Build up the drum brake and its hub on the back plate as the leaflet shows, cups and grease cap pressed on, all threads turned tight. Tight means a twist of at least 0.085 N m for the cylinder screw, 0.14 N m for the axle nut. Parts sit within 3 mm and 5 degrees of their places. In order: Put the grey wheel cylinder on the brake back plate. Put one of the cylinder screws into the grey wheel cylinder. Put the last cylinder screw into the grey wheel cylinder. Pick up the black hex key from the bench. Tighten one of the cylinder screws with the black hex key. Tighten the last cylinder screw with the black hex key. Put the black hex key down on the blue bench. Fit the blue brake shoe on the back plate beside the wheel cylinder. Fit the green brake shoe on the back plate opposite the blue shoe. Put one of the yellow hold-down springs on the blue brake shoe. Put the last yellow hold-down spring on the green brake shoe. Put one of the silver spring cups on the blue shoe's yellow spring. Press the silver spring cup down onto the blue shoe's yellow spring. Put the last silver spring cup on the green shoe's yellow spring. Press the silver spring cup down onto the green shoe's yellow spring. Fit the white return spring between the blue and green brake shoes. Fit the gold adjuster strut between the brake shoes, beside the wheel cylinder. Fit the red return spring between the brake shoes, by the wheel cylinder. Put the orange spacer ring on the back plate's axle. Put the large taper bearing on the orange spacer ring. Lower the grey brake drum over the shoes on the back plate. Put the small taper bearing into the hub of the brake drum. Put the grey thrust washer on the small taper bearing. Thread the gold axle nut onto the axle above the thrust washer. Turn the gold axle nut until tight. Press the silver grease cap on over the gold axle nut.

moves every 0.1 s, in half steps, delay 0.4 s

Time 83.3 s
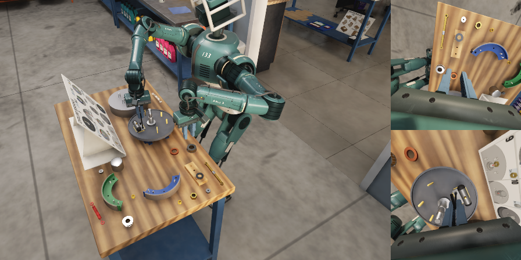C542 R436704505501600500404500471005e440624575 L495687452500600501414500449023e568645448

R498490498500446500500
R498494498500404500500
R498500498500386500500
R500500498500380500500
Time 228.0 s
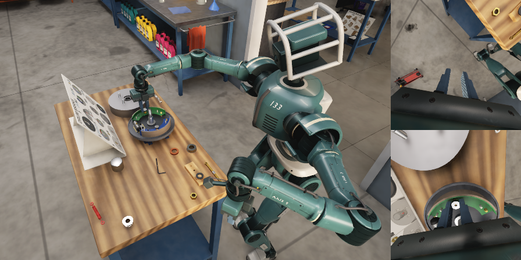C542 R436714531500600500587500549018e504657562 L530687362500600501550499587027e599651338

R503476514
R505472538500498498500
R509490572e520490533
R511508594500498500500
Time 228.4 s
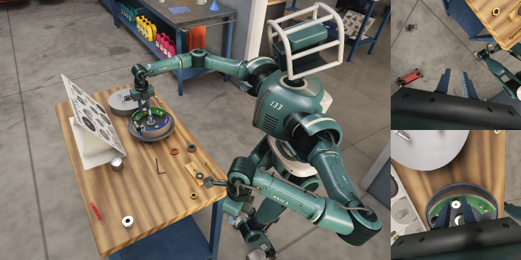C542 R436713531499600500587500549027e504657562 L530687362500600501550499587027e599651338

R512518599500496500500
R514522599500496500500
R512524601500496500500
R512524597
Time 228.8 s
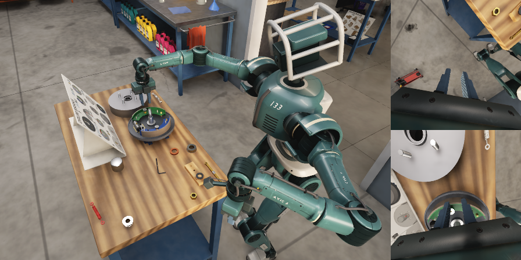C542 R437709542500600500587500550027e507655566 L530687362500600501550499587027e599651338

R512526599502498500500
R512528597502496500500
R511530594
R510532577500498500500
